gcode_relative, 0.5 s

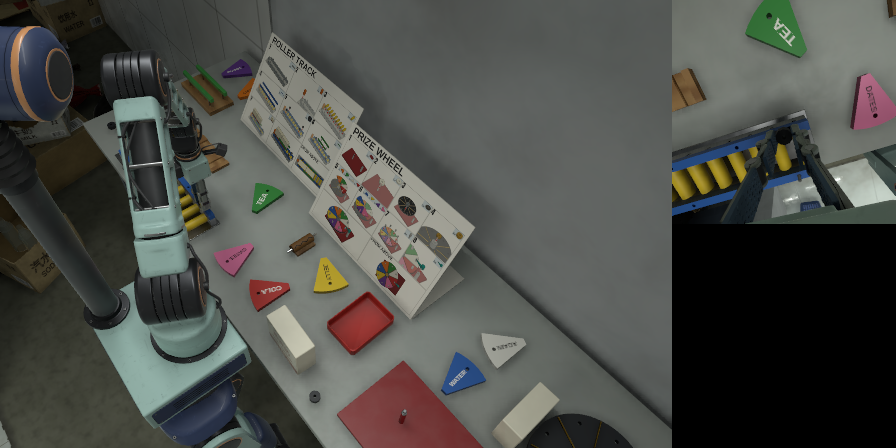R 253 400 74, 0 0 -100, -5 -100 0, 25. Base. Camera -43 -543 1223, 37 46 -80, 79 -62 1

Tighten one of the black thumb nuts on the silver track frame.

G91 G1 X-0.5 Y-1.0 Z-0.2 A0.0 B0.2 C-64.0 S16.8
